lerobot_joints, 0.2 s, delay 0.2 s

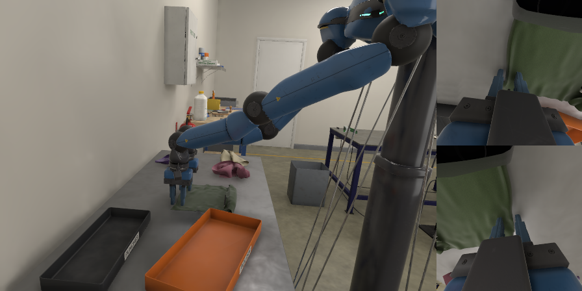R joints -5 32 57 0 -89 -84, 616 -172 13, 0 0 -100, 100 -3 0, 26. L joints -25 54 15 0 -69 -66, 620 -36 13, 0 0 -100, -100 2 0, 26. Torso joints 756. Base. Camera 442 892 469, 4 -97 -24, -100 -6 5
{"right_j1.pos": -4.7, "right_j2.pos": 31.5, "right_j3.pos": 57.1, "right_j4.pos": -0.1, "right_j5.pos": -88.5, "right_j6.pos": -83.7, "right_grip.pos": 28, "left_j1.pos": -25.0, "left_j2.pos": 53.6, "left_j3.pos": 15.4, "left_j4.pos": -0.2, "left_j5.pos": -69.0, "left_j6.pos": -66.3, "left_grip.pos": 28, "t1.pos": 756.1, "forward.pos": 0.0, "left.pos": 0.0, "turn_left.pos": 0.0}

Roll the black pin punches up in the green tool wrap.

{"right_j1.pos": -4.6, "right_j2.pos": 31.6, "right_j3.pos": 56.5, "right_j4.pos": 0.3, "right_j5.pos": -88.3, "right_j6.pos": -83.9, "right_grip.pos": 24, "left_j1.pos": -25.1, "left_j2.pos": 53.6, "left_j3.pos": 14.9, "left_j4.pos": -0.2, "left_j5.pos": -68.4, "left_j6.pos": -66.3, "left_grip.pos": 24, "t1.pos": 755.5, "forward.pos": -0.1, "left.pos": 0.2, "turn_left.pos": 0.0}
